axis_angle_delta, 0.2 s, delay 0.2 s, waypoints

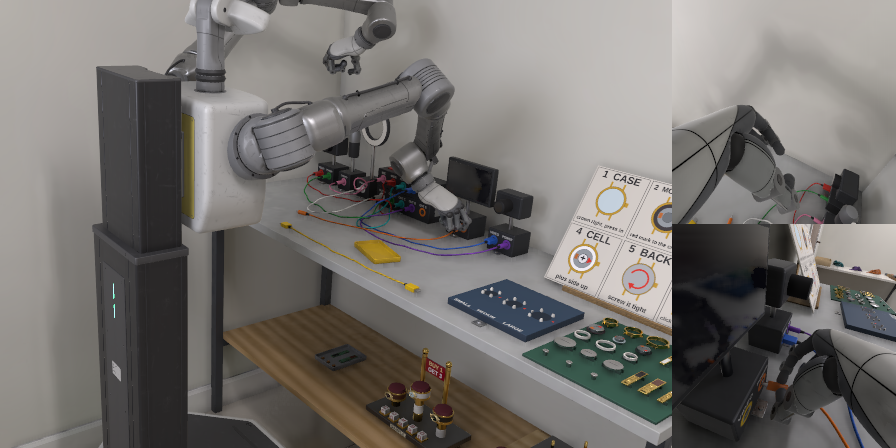R 722 -156 29, 42 -1 -91, 0 -100 0, 0, tips 18 40 122, 24 60 123, 7 49 67, -11 47 60. L 648 279 396, 40 42 -81, 72 -70 0, 16, tips 16 -28 123, 18 -74 124, 7 -47 80, -11 -43 71. Base. Camera -717 -1392 655, 60 73 -32, 78 -62 6

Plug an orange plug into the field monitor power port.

right position: 1.0 0.0 0.1; rotation: 0.49 -0.74 0.46 0.3; thumb: 0.4 2.5 -1.3; index: 0.0 -2.3 -1.5; middle: 0.0 0.0 0.0
left position: 0.0 0.1 0.0; rotation: 0.97 -0.07 -0.25 0.2; gripper: 1.6; thumb: 0.1 0.0 0.0; index: 0.0 0.1 0.0; middle: 0.0 0.0 0.0; ring: 0.0 0.0 0.0
base: 0.0 0.0 0.0
